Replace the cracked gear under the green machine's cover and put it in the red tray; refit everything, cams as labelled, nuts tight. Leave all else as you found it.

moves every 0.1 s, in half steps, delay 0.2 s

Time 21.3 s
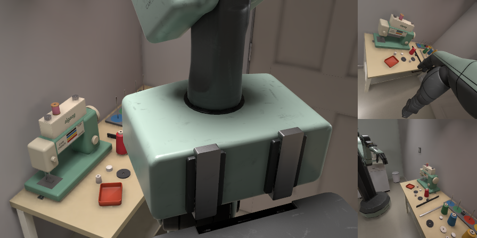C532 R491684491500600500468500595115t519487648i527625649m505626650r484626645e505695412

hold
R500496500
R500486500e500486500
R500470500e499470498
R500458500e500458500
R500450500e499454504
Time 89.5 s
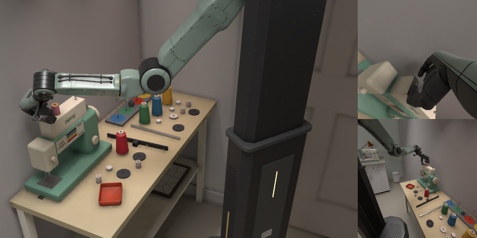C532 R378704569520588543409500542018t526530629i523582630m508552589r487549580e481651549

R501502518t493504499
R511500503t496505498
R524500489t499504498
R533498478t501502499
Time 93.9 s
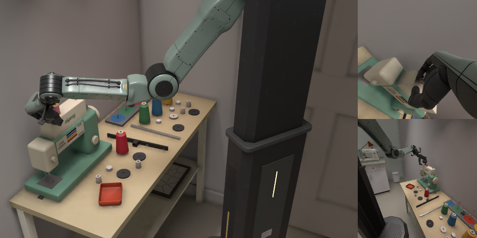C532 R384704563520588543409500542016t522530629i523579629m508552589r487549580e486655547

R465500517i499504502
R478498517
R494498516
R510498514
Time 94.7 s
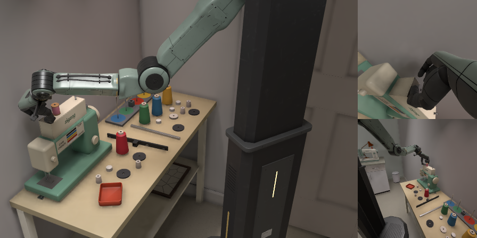C532 R377704568519588543409500542018t526530629i523582631m508552589r487549580e480651548

R497502524t495503499
R498502513t497504498
R511500495
R525498480t501504498
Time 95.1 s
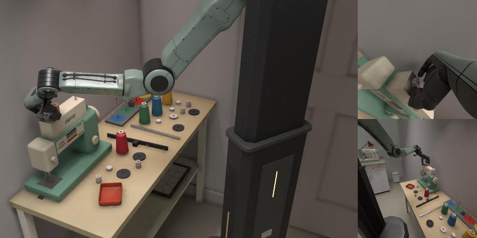C532 R380704573519588543409500542020t520528630i523582631m508552589r487549580e483653551

R535498477t502503499
R526498484t502500500
R505500488t502498501
R491502484
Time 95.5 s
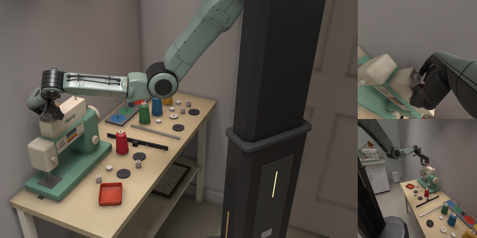C532 R384704570519588543409499542016t520532628i523583631m508552589r487549580e487657550

R489502476i501494498
R492500486i501494498
R490500507i501494498
R489500520
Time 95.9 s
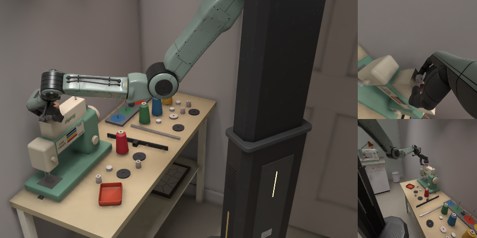C532 R383704567519588542409500542019t522531629i522585631m508552589r487549580e486655548

R494500516
R498500507i500501501
Ri500503501
hold
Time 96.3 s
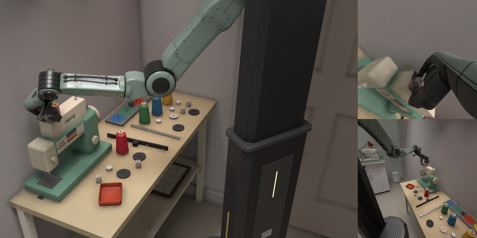C532 R381704569520588543409500542016t522530629i523579629m508552589r487549580e484654549

hold
hold
R502500499
hold
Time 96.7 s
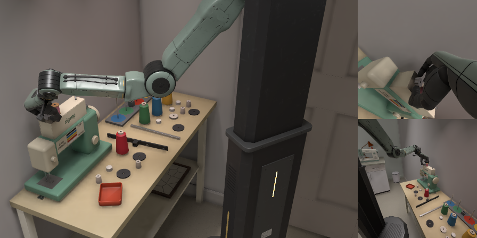C532 R381704569520588543409500542018t522531629i523582630m508552589r487549580e484654549

R499500498
hold
hold
R501498504481500508500
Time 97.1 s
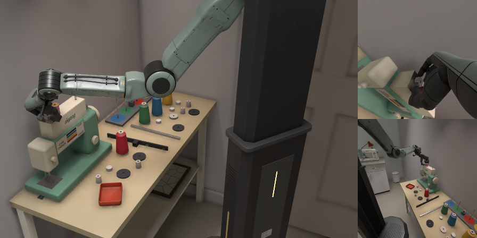C532 R381704569520588543409500542018t522531629i523582630m508552589r487549580e484654549

R503496503467500514500t501502500i500498500
R504496505476500511500t500505500i500495500
hold
Ri500495500
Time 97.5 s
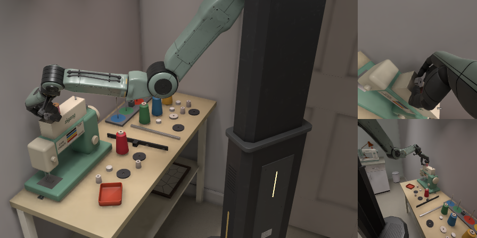C532 R381704569515594531409500542017t522531629i523582630m508552589r487549580e487657552

Rt501500500i500499500
Rt501501498i501496498m500500499r500500499
Rt501506497i501493497m500500496r500500496
Ri501493497
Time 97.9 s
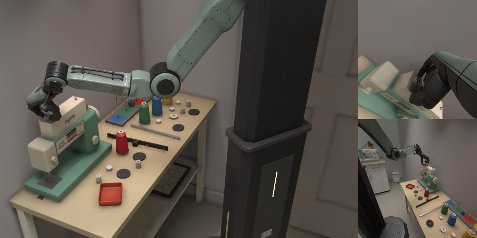C532 R381704569513595528409500542011t522534629i523577631m508552589r487549580e488657553

R502498499500498500500t500504499i501495499m500500496r500500496
R501500498500482500500t500504499m500500496r500500497
R500500500500464500500m500500496r500500497
R502500501500456500500i501495498m500500496r500500497
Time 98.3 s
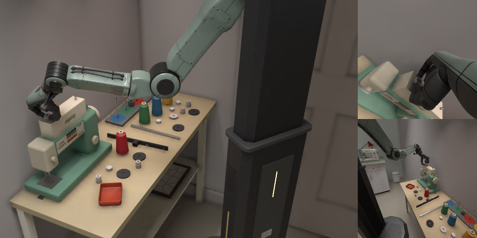C532 R381704569513595528409500541010t522535628i524576630m508552585r487549576e488657553

R502498501500458500500t501506498i501493497m500500496r500501497
R501496502500474500500t501507498i501492497m500500496r500501497
R500494500t501508497i501491496m500500497r500501497
R502492499t500507497i501493497m500501497r500501497
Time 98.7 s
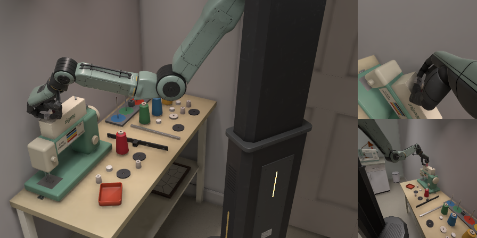C532 R381704569504595531401500513009t522536628i524576630m508552580r487549572e494661556

R502490499t500504498i500496498
Rm500502498r500501498
R501496502r500501499
Rt500503499i501495498
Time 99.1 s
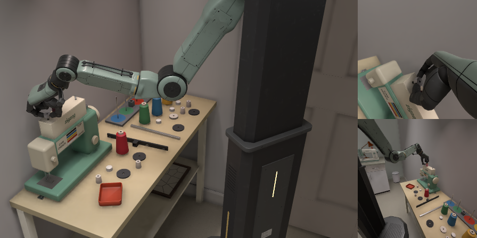C532 R381702569503595531400500509009t522536628i524575630m508553576r487550568e494662557

hold
R500498500
R500488500
R499476498
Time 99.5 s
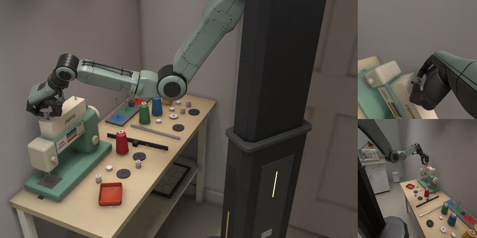C532 R381702569503595531400500509011t522536628i524576630m508555575r487551567e494661557

R493476483
R485482465
R477492451
R475502443
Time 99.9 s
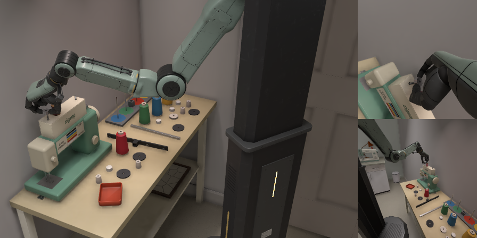C532 R380698568503595531400500509011t522536628i524576630m508555575r487551567e493661556

R476514449
R483524463
R492536481t501505498i501494497
R499548496t501506498i501493497
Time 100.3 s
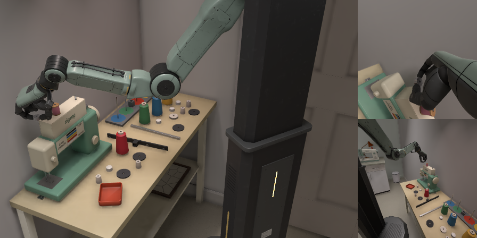C532 R375699556503595531400500509011t522536628i524576630m508555575r487551567e488657551

R502554499t501507497i502492496
R502554499t501508497i502491496
R500554500t501510496i502490496
R500552500
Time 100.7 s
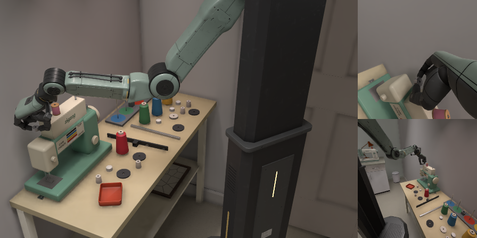C532 R374708554503595531400500509010t523536628i524575630m508555575r487551567e487657550

R500542500t501511496i501489496
R500530500
R502514499t501509497i501490496
Rt500506498i501494497
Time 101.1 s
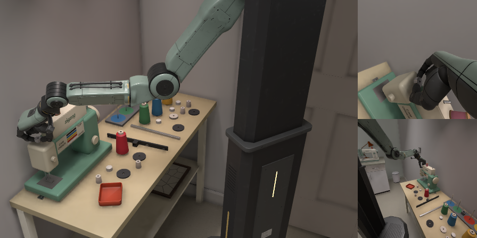C532 R374720554503595531400500509010t523536628i524575630m508555575r487551567e487657550

Rt500505499i501495498
R501500502
hold
hold
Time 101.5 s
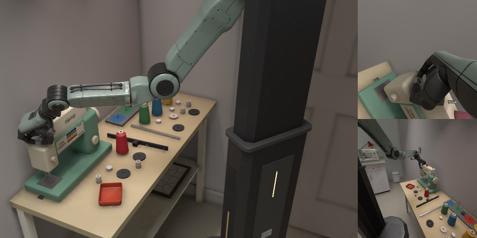C532 R374722554503595531400500509010t522536629i524575631m508555575r487551567e487657550

R501502502
R499502502
hold
Rt501507497i501493497
Rt501506497i501494497
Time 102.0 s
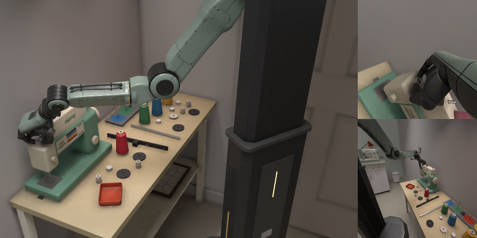C532 R374722554503595531400500509010t522535629i524575630m508555575r487551567e487656550

Rt501507497i501493497
Rt500504499i500496499
Rt500500501i500500501
Rt500499500i500501500
Rt500499500
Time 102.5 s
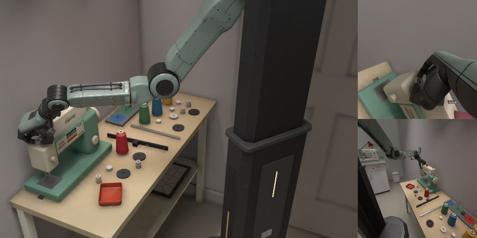C532 R374722554503595531400500509010t522535629i524575630m508555575r487551567e487656550

Rt500499500i500501500
Rt500498500i500501500
Rt500494501i499506500m500500501r500500501
Rt500491500i499510500m500499506r500498506
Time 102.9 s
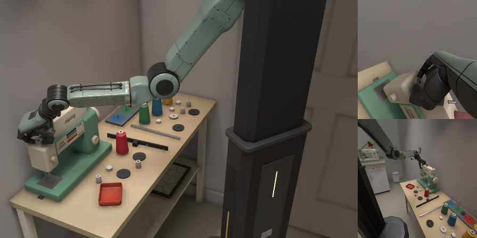C532 R374722554503595531400500509013t522534629i524576630m508555575r487551567e487656550

Rt500494500i499511500m500497509r500499506
Rt500496499i499508500m500498509r500499506
R500494500t500500499m500499508r500499506
R500484500t500502499i499500500m500500506r500498506
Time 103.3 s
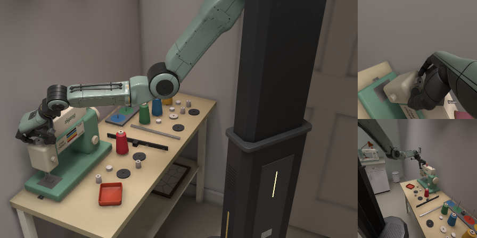C532 R374722554503595531400500509024t522526629i523586630m508552582r487550573e487656550

R500474500t501507499i501493499m500500501r500499502
R500472500t501511497i502488497m500500497r500500497
R500478500t500500501i500499501m500501501r500500501
Rt500498501i500500501
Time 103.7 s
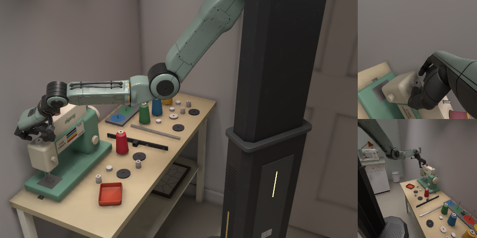C532 R374718554503595531400500509020t522530628i523585629m508552588r487548578e488657551

Rt499494502i499505502
Rm500500501
hold
R502486501
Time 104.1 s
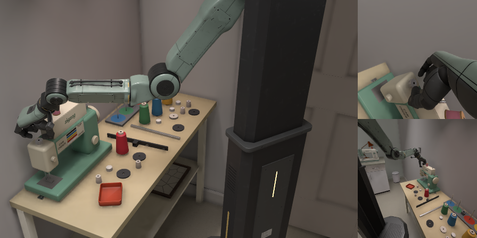C532 R374716554503595531400500509020t522529629i523584630m508553589r487548579e488657551

R501462502
R500444500
R500440500
R500442500t500496500i499503500
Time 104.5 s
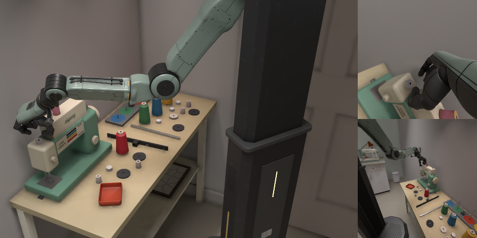C532 R374710554503595531400500509022t522528629i522585630m508553589r487548579e488657551

R500442500t499493503i499507503
R501440502t497490508i497510508
R502438506t497490514i498507512
R511448522494504502500t498490515i499507515
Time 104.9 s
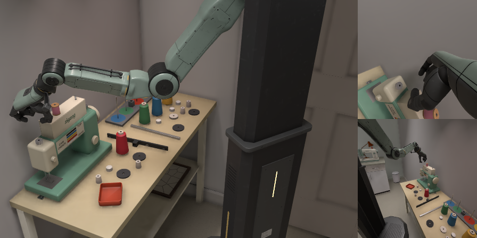C532 R374697554502595531400500509029t521523630i522589632m508553589r487548579e487656550

R523468548487514504500t501490512i499509512
R531486570482520503500t502490506i500512506
R536494579480522504500t502491502i500511502
R536498579480524504500t501493500
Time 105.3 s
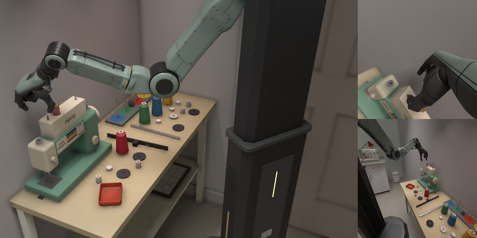C532 R377688561502597524401498516048t520510648i519602649m508553589r487548579e488657553

R536502579480524504500t501496500
R536502577480522504500t499498500
R536500577480522504500
R528500560487518504500t498500500
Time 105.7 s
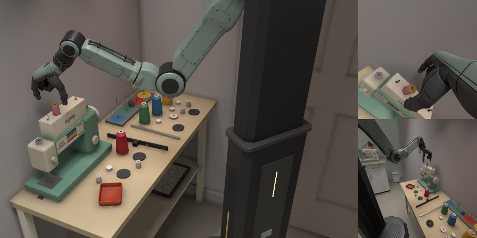C532 R385688578502600508406499533061t521502649i519611650m508553589r487548579e494661561

R515500529494508502500
R504500505
hold
hold
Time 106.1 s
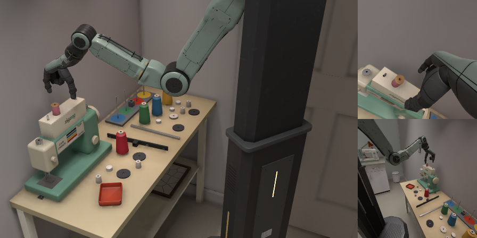C532 R390688588500600499409500542061t519502649i519611650m508553589r487548579e498663567

hold
hold
Rt500498500i501502500m499500505
Rt500494500i505507500m498506526
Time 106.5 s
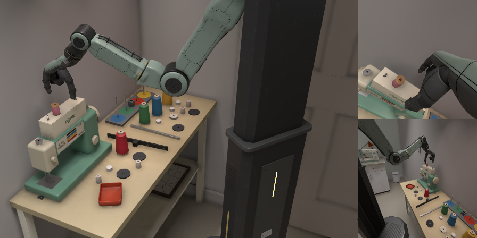C532 R390688588500600500409500542061t519502649i519611650m508553589r487548579e498663567

Rt500489500i507512500m498533552
Rt500488499i508511499m501563553
Rm503560533
Ri504503500m501543509
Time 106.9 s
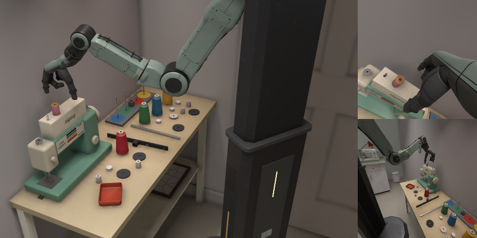C532 R390688588500600500409500542082t519493649i526621650m507567630r487548579e498663567

Rm501520500
hold
R500504500t500501501i501499501m500497500
R500524500t500504501i500496500m500490500
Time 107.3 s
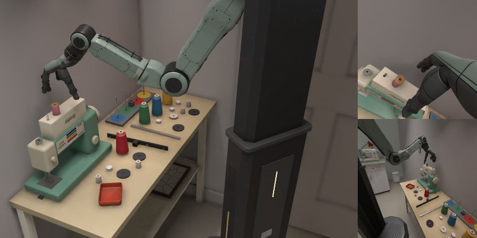C532 R390687588500600500409500542115t519488648i530625649m509624650r487548579e498663567

R500546500t500508501i500493500m500488500
R500554500t500510501i500491500m500489500
R500550500t500510500i500490500m500495500
R500544500i500494500m500495500
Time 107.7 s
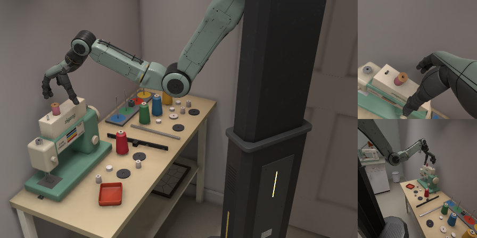C532 R390694588500600500409500542105t519492648i530618650m508615650r487548579e499664567

R502538499t500505499i500495500
R502536499t500500499i500499500m500499500
R500534500t500503501i500494501m500495500r500500499
R500520500t500500499i500499500m499500500r500500501
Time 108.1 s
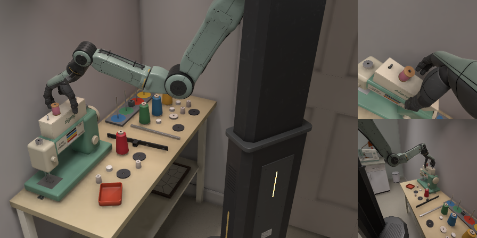C532 R390704588500600500409500542088t519502649i530610650m508609650r487548579e502665566

Rt500501500i500499500m500499500
Rt501511500i500495500m500495499r500500498
R500498500t500500499i500499500m500498500r500501500
Rt500502499i500496500m500496500r500501500
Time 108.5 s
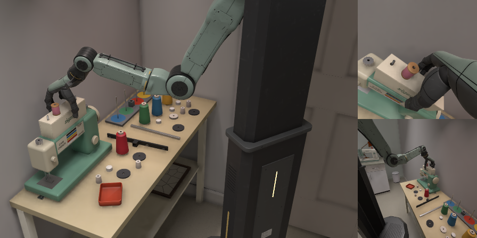C532 R390708588500600500409500542085t519503649i530608650m508607650r487548580e503666566

Rt500501500i500495500m500495501r500500501
Rt500507500i500491500m500491500
Rt500510500i500490500m500489500
Rt500511500i500489500m500489500
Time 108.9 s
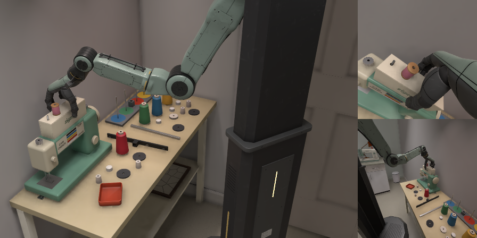C532 R390708588500600500409500542074t520508649i530602650m508601650r487549579e503666566

Rt500511500i500494500m500495500
Rt500510500i500495500m500495500
Rt500503499m500497499
Rt501514498i499491499m500491498r500500497
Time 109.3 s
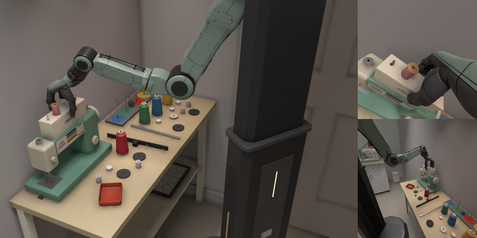C532 R390708588500600500409500542055t520517649i530591650m508591650r487548579e503666566

Rt502526495i499485497m499485496r500500496
Rt502530494i499485496m499485495
Rt502532493i499483496m499483495r500500497
Rr500500497
Rr500500497
Rr500501497
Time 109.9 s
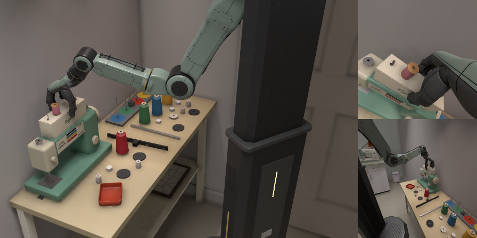C532 R390708588500600500409500542052t520518648i531589650m508590650r487549575e503666566

Rr500501497
hold
Rr500501497
R502498499
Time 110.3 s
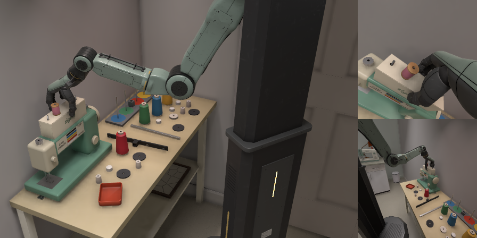C532 R390708588500600500409500542052t520518649i531589650m508589650r487549571e503666566

hold
Rr500501498
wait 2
R502486499
R502474499
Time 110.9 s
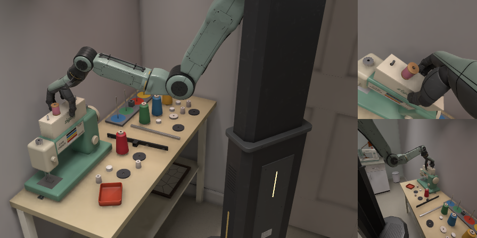C532 R390708588500600500409500542052t520519649i531589650m508590650r487551567e503666566

R501468498
R501466498
R500452500
R500438500
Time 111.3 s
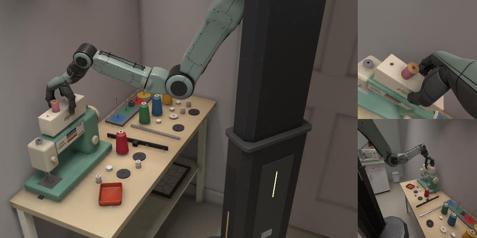C532 R390704588500600500409500542052t520519648i531590650m508590650r487551567e502665566

R500432500
R500434500
R502434499
R504438493500498500500
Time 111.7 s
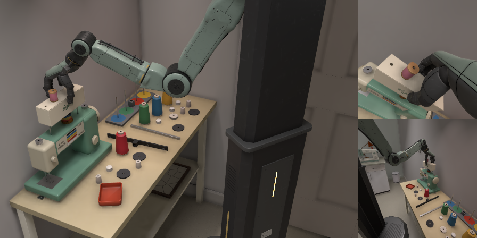C532 R390691588500600500409500542052t519519649i531589650m508590650r487551567e499664566

R513454475500488500500
R524470455499476498500
R534488440499468498500
R538498432500464500500
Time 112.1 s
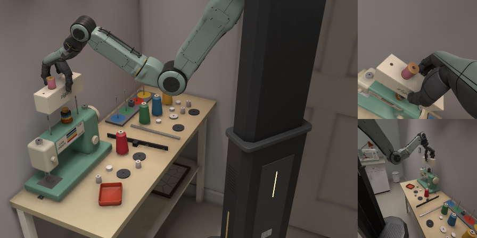C532 R391679585499600500408499539052t519519649i531589650m508590650r487551567e496662566

R540504430500464500500
R540506430498464499500
R539506428498462499500
R537506428500462500500
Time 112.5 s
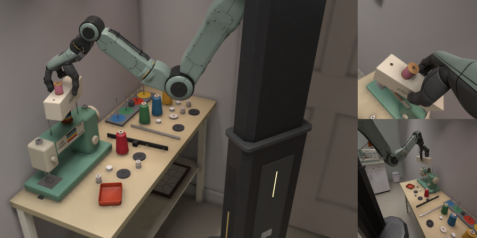C532 R399677571499600501401499514052t519519649i531589650m508590650r487551567e503666564

R534510431500464500500
R532518434498464499500
R527534438498462499500
R519548438498464499500
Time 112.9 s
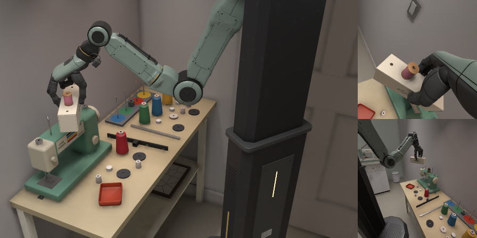C532 R407679555499600501401499485052t519519649i531589650m508590650r487551567e509669561

R512562442499464498500
R507572446500464500500
R505574446498464501500
R507576446498464501500
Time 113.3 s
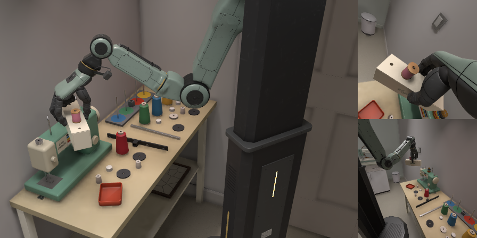C532 R412689541500600501409500458052t519519649i531589650m508590650r487551567e514671559

R507576448498464501500
R505574448498464501500
R505576453498462501500
R504578459500466500500
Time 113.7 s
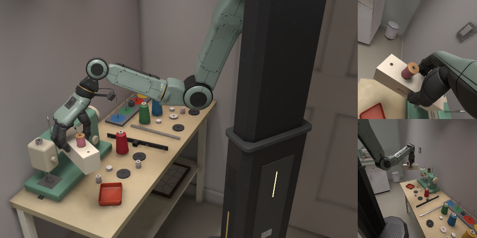C532 R413706529500600500425500434052t519519649i531589650m508590650r487551567e516671557

R504578472500480500500
R501576483
R502576493498500501500
R502576499
